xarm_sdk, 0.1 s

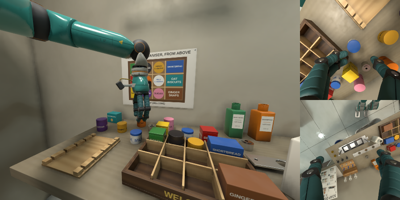R 476 -305 427, 0 1 -100, 0 100 1, 126, tips 0 -75 146, 12 74 147, -12 74 147. L 434 323 104, -1 -1 -100, 44 90 -1, 56, tips 0 60 145, 12 -13 146, -12 -13 147. Base. Head 40 8. Camera 178 60 219, 76 64 -14, 64 -77 0
right.set_servo_cartesian([475.8, -304.7, 426.8, 179.7, 0.2, 179.9])
right.set_gripper_position(850)
right.move_thumb(0.0, -74.9, 145.6)
right.move_index(11.5, 73.6, 146.7)
right.move_middle(-11.5, 73.6, 146.7)
left.set_servo_cartesian([433.8, 322.6, 103.8, -179.2, -0.5, 154.2])
left.set_gripper_position(380)
left.move_thumb(0.0, 60.2, 145.3)
left.move_index(11.5, -13.2, 146.0)
left.move_middle(-11.5, -13.2, 146.6)
base.move(0.0, 0.0, 0.0)
head.move(40.1, 8.1)

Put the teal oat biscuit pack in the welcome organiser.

right.set_servo_cartesian([475.9, -304.9, 426.8, 179.7, 0.2, 179.9])
left.set_servo_cartesian([445.2, 380.6, 103.8, -179.6, -0.2, 162.7])
left.set_gripper_position(383)
left.move_thumb(0.0, 60.6, 145.4)
left.move_index(11.5, -13.5, 146.0)
left.move_middle(-11.5, -13.3, 145.9)
base.move(-0.2, -0.1, 0.0)
